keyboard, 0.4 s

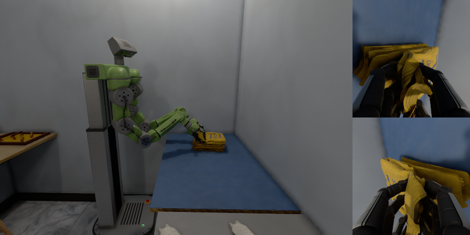R 203 473 1258, 73 68 7, -68 73 3, 4, tips 18 -3 146, 18 16 146, -18 14 147, -18 -6 147. L 208 473 1370, 72 68 -14, 68 -73 -3, 3, tips 19 2 147, 18 -17 146, -18 -8 148, -18 11 147. Base. Camera 563, 0 24 97, 100 1 0

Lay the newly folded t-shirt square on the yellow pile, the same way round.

R> a4 r2 x4 L> a4 r2 x3
